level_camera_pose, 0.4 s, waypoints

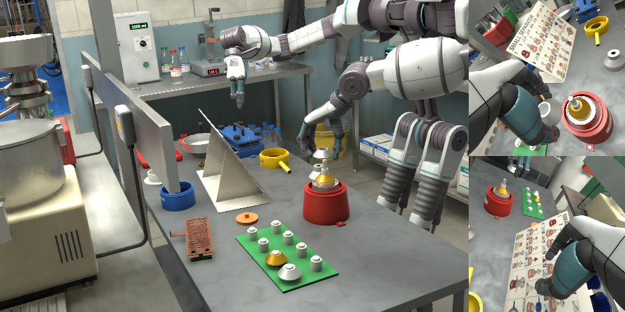R -15 413 1770, 0 100 0, -11 0 -99, 26, tips 22 26 153, 22 90 155, 9 54 92. L 217 483 1322, -1 100 -1, 78 0 -63, 55, tips 21 -20 153, 33 -95 155, 9 -95 155. Base. Camera 716, -3 34 94, 100 9 0
R496603692500600500489500401026t500500500i500500500m500500500 L554621581499600499578500437055t500500500i500500500m500500500 B500500500

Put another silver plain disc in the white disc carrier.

R496604692500600500489500401027 L557624593499600499575500434040t500497500i500502500m500502500
